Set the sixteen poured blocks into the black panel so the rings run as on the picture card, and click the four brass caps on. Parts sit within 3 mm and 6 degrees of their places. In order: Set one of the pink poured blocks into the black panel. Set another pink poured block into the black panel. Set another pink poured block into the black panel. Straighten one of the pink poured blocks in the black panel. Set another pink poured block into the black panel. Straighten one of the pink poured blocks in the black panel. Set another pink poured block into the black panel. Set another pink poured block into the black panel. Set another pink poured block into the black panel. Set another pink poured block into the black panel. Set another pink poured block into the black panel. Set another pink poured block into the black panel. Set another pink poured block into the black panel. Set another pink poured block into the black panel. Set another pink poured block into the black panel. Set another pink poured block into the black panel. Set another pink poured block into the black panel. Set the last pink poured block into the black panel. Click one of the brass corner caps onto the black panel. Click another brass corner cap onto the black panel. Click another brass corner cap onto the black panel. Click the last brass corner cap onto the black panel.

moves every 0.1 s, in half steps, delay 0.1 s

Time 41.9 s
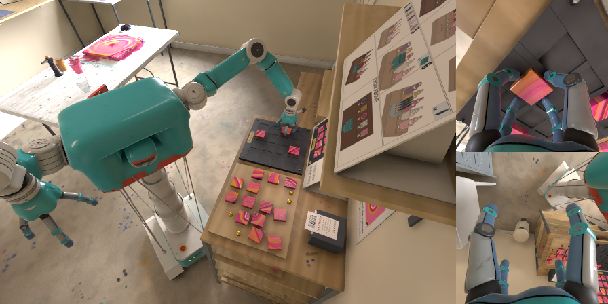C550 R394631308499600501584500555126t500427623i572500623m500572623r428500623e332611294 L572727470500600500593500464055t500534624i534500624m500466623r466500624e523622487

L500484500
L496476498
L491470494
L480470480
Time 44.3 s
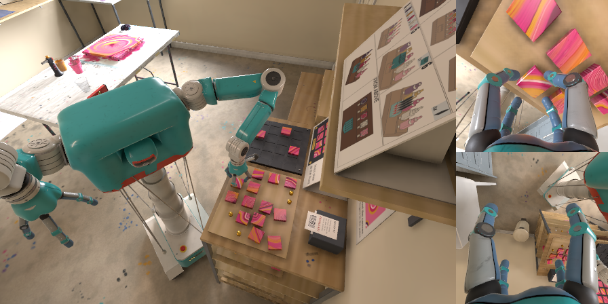C550 R394631307499600501584500555126t500427623i572500623m500572623r428500623e332611294 L502722393500600500592500461055t500534624i534500624m500466623r466500624e540635446

hold
L500498500
hold
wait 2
L506494505
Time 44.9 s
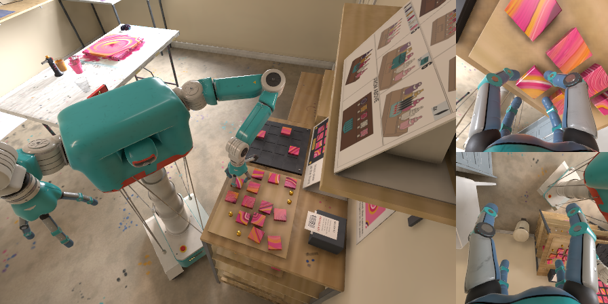C550 R394631307499600501584500555126t500427623i572500623m500572623r428500623e332611294 L502722393500600500592500461055t500534624i534500624m500466623r466500624e540636445

L515490511
L535488524
L556486536
L578488549
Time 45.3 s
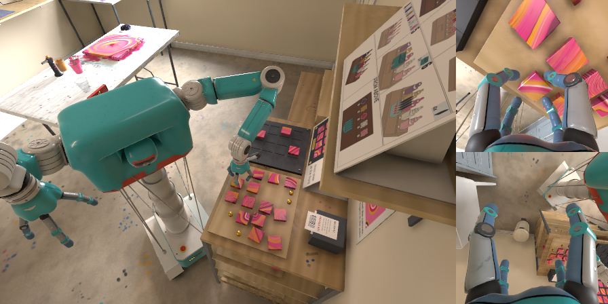C550 R394631307499600501584500555126t500427623i572500623m500572623r428500623e332611294 L508721396500600500592500461055t500534624i534500624m500466623r466500624e538632455

L594492560
L600494565500498500500
L601496563
L601498563
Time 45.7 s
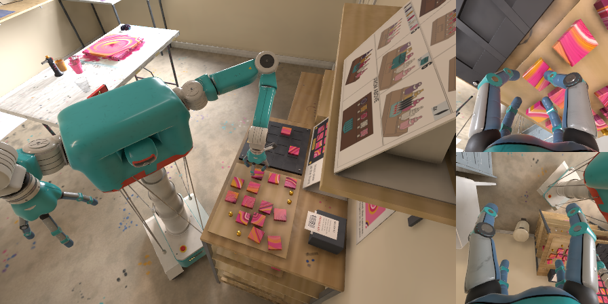C550 R394631308499600501584500555126t500427623i572500623m500572623r428500623e332611294 L529719409500600500593500462055t500534624i534500624m500466623r466500624e533626471

L603498563
L601496563
L602496564
L601498563500498500500
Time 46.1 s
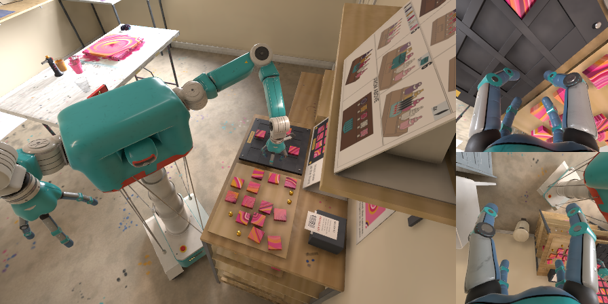C550 R394631308499600501584500555126t500427623i572500623m500572623r428500623e332611294 L552720422500600500593500462055t500534624i534500624m500466623r466500624e529624478

L598500559
L585500552
L565502541
L542502526
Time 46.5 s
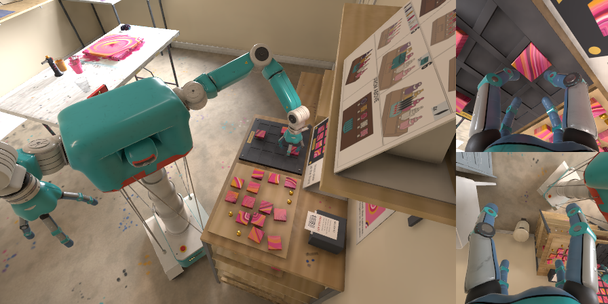C550 R394631308499600501584500555126t500427623i572500623m500572623r428500623e332611294 L572720434499600500593501463055t500534624i534500624m500466623r466500624e530626477

L519504513
L506502505
L501500502
hold
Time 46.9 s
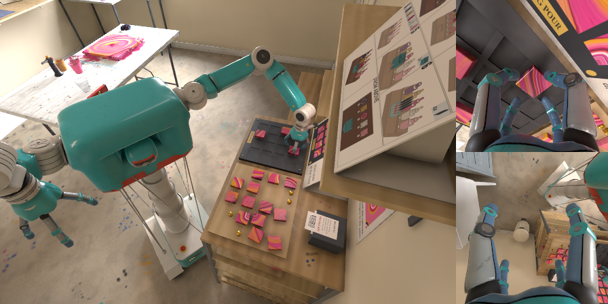C550 R394631308499600501584500555126t500427623i572500623m500572623r428500623e332611294 L576721436500600500593500463055t500534624i534500624m500466623r466500624e531627476

hold
L498498501
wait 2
L497504500
L496510495
L495516494
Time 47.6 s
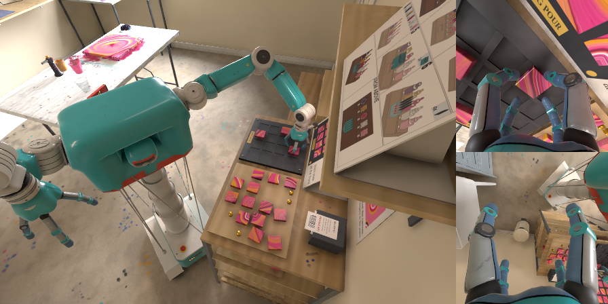C550 R394631308499600501584500555126t500427623i572500623m500572623r428500623e332611294 L576722436500600500593500463055t500534624i534500624m500466623r466500624e531627476

L496518495
L499516498
L500512500
hold
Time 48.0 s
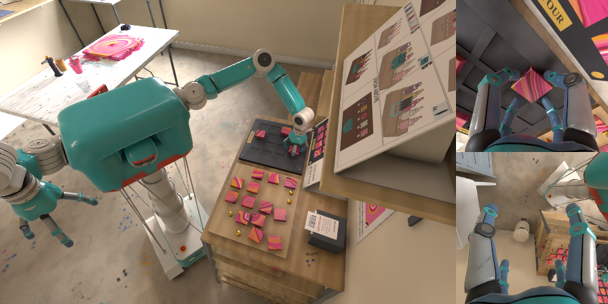C550 R394631307499600501584500555126t500427623i572500623m500572623r428500623e332611294 L576726435500600500593500463055t500534624i534500624m500466623r466500624e532629474

hold
hold
Lt500494500i494500500m500505500r506500500
hold
Lt500494500i494500500m500505500r506500500
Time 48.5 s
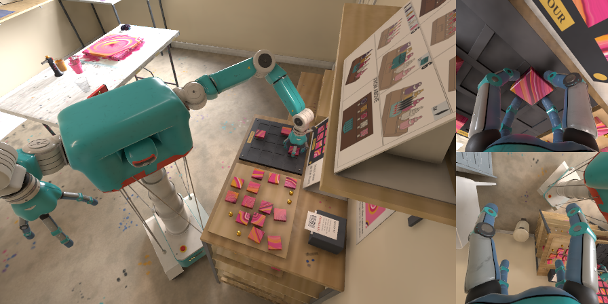C550 R394631308499600501584500555126t500427623i572500623m500572623r428500623e332611294 L576727435500600500593500463050t500531624i532500624m500467623r468500624e532630474

L498498501t500499500m500501500r501500500
Lt500495498i493500498m500506498r506500498
Lt500492497i488500496m500511496r512500496
Lt500489496i484500494m500515495r516500494
Lr515500495
L500492500i486500495
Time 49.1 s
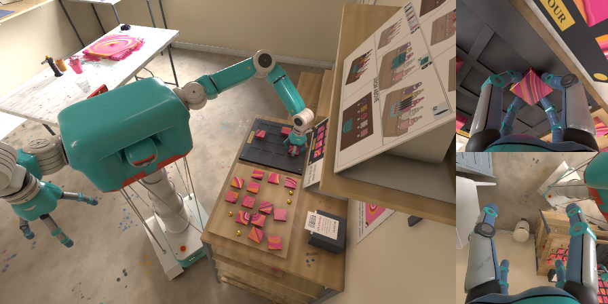C550 R394631308499600501584500555126t500427623i572500623m500572623r428500623e332611294 L576727435500600500593500463045t500528623i529500623m500470623r471500623e532630474

L500482500
L498474501
L498468501498498501500
L500474500498498504500
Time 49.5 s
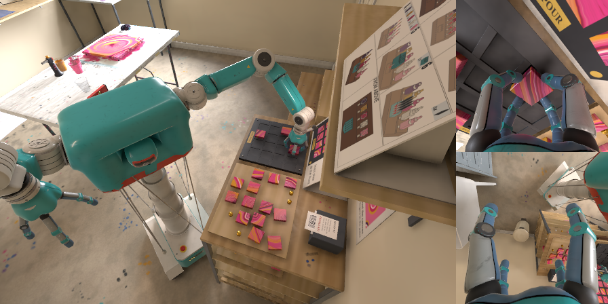C550 R394631307499600501584500555126t500427623i572500623m500572623r428500623e332611294 L576724435500600500593500463045t500528623i529500623m500470623r471500623e532628475

L500488500498500507500
L500502500498500507500
L500510503496500505500
L500512503
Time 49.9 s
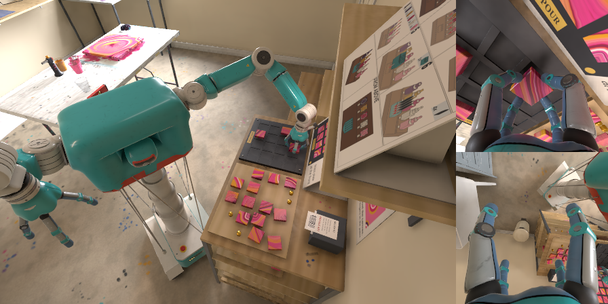C550 R394631307499600501584500555126t500427623i572500623m500572623r428500623e332611294 L576722435495600498593504464045t500528623i529500623m500470623r471500623e532628475

L498508501
L498504501
hold
hold
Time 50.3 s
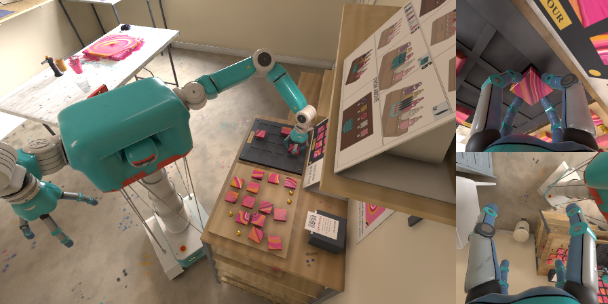C550 R394631308499600501584500555126t500427623i572500623m500572623r428500623e332611294 L575724435495600497593504464045t500528623i529500623m500470623r471500623e532629475

hold
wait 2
L501502502
L501506502
L500506503
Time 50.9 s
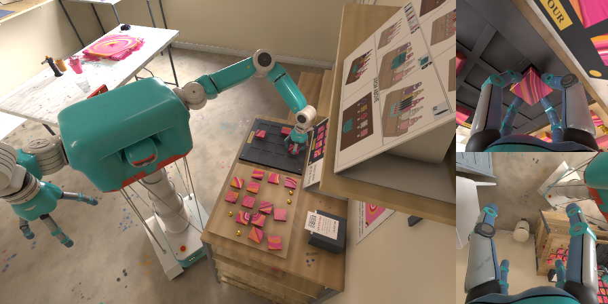C550 R394631308499600501584500555126t500427623i572500623m500572623r428500623e332611294 L576724435495600497593504464045t500528623i529500623m500470623r471500623e532629474

L498504501
L501504502
L504502502502500499500
L500502500504500492500
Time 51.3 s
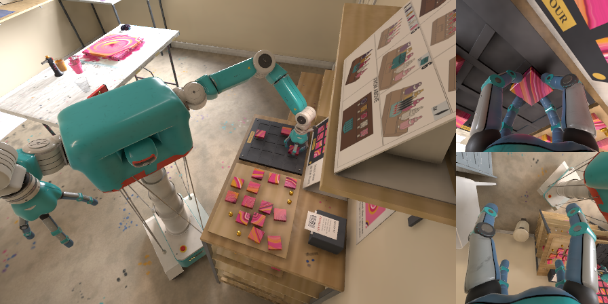C550 R394631308499600501584500555126t500427623i572500623m500572623r428500623e332611294 L576726435495600497593504464045t500528623i529500623m500470623r471500623e532630474

L497504500505500489500
L496502501502500493500
hold
hold
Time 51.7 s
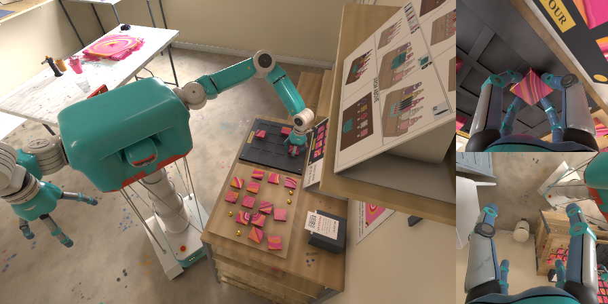C550 R394631308499600501584500555126t500427623i572500623m500572623r428500623e332611294 L576727435500600500593500464045t500528623i529500623m500470623r471500623e532630474

Lt500493498i489500497m500510497r511500497
L498498501t500498499i496500499m500504499r504500499
L498494501t500501500i501500500m500499500r499500500
L498490501t500502500i502500500m500498500r498500500
L498486501t500503500i503500500m500497500r497500500
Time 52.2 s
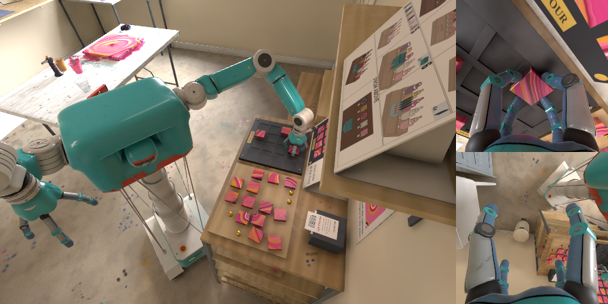C550 R394631308499600501584500555126t500427623i572500623m500572623r428500623e332611294 L576726435500600500593500464049t500530623i531500624m500468623r469500623e532629475

L497480500t500503500i503500500m500497500r497500500
L496472495t500503500i503500500m500498500
L494470485
L486476461500498500500
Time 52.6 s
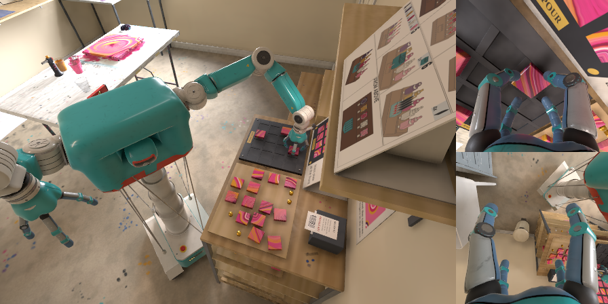C550 R394631308499600501584500555126t500427623i572500623m500572623r428500623e332611294 L575721434500600500593500464055t500534623i534500624m500466623r466500623e531627476

L476484433500494500500
L467492408500492500500
L463496393500492500500
L460498385500492500500
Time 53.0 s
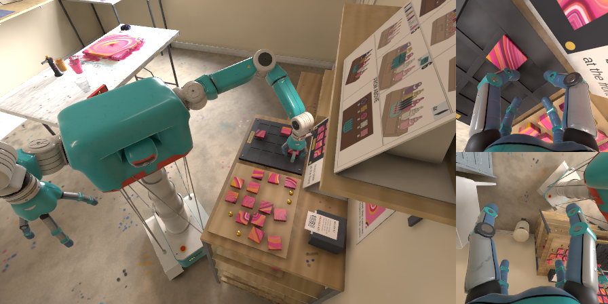C550 R394631308499600501584500555126t500427623i572500623m500572623r428500623e332611294 L568719415500600500595500469055t500534623i534500624m500466623r466500623e534630469

L459500384500492500500e524516428
L459498384500492500500
L459496386500490500500
L458498385500490500500
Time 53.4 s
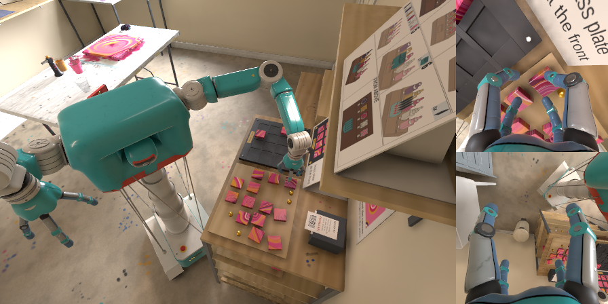C550 R394631307499600501584500555126t500427623i572500623m500572623r428500623e332611294 L559719389500600500597500475055t500534623i534500624m500466623r466500623e539634452

L456498383500492500500
L459500386500492500500
L461502390497492500500
L465504404497492500500
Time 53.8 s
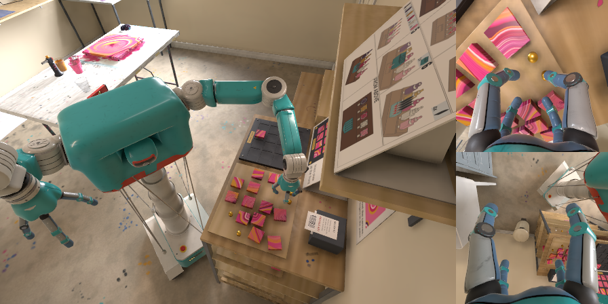C550 R394631307499600501584500555126t500427623i572500623m500572623r428500623e332611294 L550720364500600500598500481055t500534623i534500624m500466623r466500623e539639431

L472504424500494500500
L483506453
L491506477499498498500
L496504495
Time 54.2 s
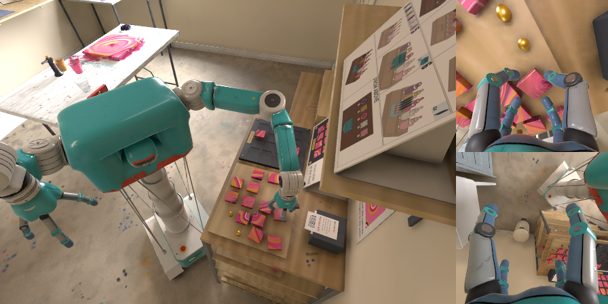C550 R394631307499600501584500555126t500427623i572500623m500572623r428500623e332611294 L545722352500600500599500485055t500534623i534500624m500466623r466500623e537643420

L498502501
hold
hold
hold
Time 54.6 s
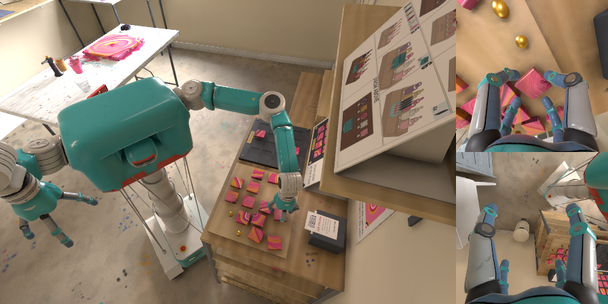C550 R394631307499600501584500555126t500427623i572500623m500572623r428500623e332611294 L545722352500600500599500485055t500534623i534500624m500466623r466500623e537643419

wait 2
L499500498
L498502497
L496502495
L498504494500502500500
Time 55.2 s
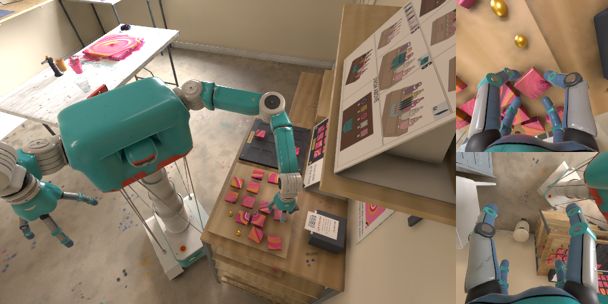C550 R394631307499600501584500555126t500427623i572500623m500572623r428500623e332611294 L545723351500600500599500485055t500534623i534500624m500466623r466500623e536644419

L498510494
L498514497
L499514498
L500510500
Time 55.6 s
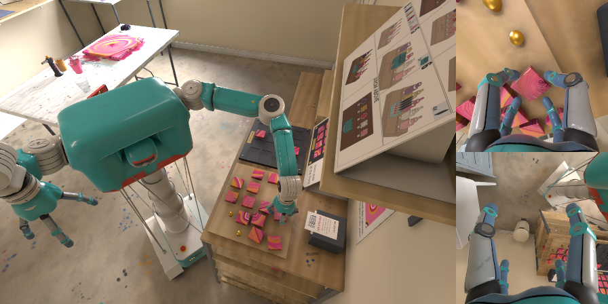C550 R394631307499600501584500555126t500427623i572500623m500572623r428500623e332611294 L545725350500600500599500484055t500534623i534500624m500466623r466500623e536645417

hold
hold
hold
Lt500495500i494500500m500505500r505500500
hold
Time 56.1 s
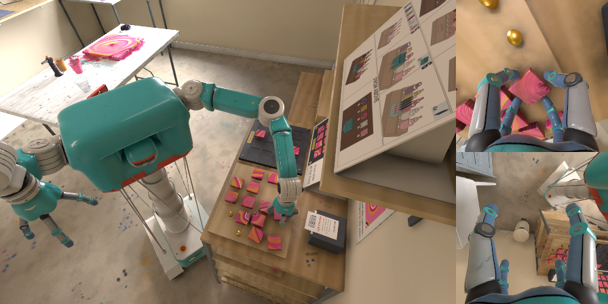C550 R394631307499600501584500555126t500427623i572500623m500572623r428500623e332611294 L545727350500600500599500484053t500533623i534500624m500466623r467500623e536646417

Lt500495500i494500500m500505500r505500500
Lt500495500m500502500r506500500
Lt500496499i494500498m500505499r505500499
L498498501t500493497i488500496m500510497r510500496
Lt500490496i484500494m500515495r515500494
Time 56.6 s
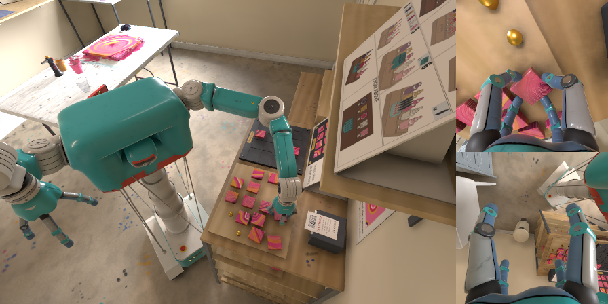C550 R394631307499600501584500555126t500427623i572500623m500572623r428500623e332611294 L545727350500600500599500484046t500529623i530500624m500469623r470500624e536646417

hold
L498492501t500491497r514500495e499488496
L498482501e500486497
L501470504
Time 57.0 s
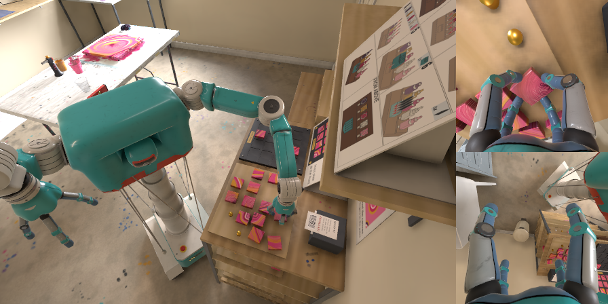C550 R394631307499600501584500555126t500427623i572500623m500572623r428500623e332611294 L545726350500600500599500484045t500529623i529500623m500470623r471500623e536644416

L499462513
L499462533498502501500
L503472562498504501500
L504484594501504502500
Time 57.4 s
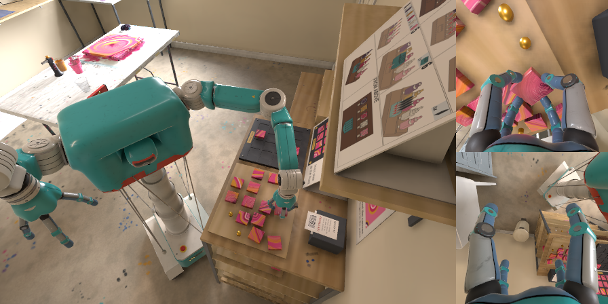C550 R394631307499600501584500555126t500427623i572500623m500572623r428500623e332611294 L545719357500600499598500482045t500529623i529500623m500470623r471500623e538639425

L506492620500506503500
L507496634500508503500
L505496635500508503500
L506496637500506503500
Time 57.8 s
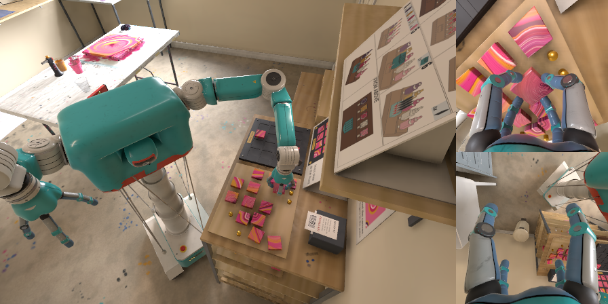C550 R394631308499600501584500555126t500427623i572500623m500572623r428500623e332611294 L547718385498600499597501477045t500529623i529500623m500470623r471500623e539633451

L508498636500506503500
L508498636500508503500
L505496635500508503500
L505496638498508501500
